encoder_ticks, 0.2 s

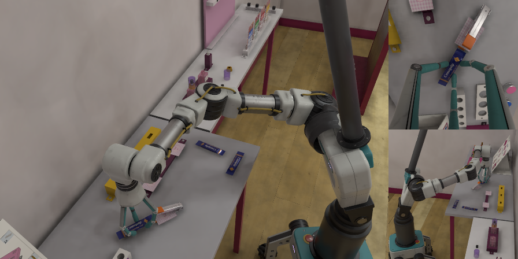R joints 124 0 -90 65 101 -96 -53, 741 110 29, 0 -1 -100, -47 88 -1, 34, tips 0 -20 200, 20 14 201, -22 16 202. Torso joints 111. Base. Camera 550 690 947, 1 -74 -68, -100 3 -4
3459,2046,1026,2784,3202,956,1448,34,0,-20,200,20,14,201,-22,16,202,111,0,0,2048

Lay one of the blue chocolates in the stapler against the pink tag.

3457,2047,1027,2786,3203,957,1449,20,0,-11,198,18,8,200,-22,11,201,111,0,0,2048
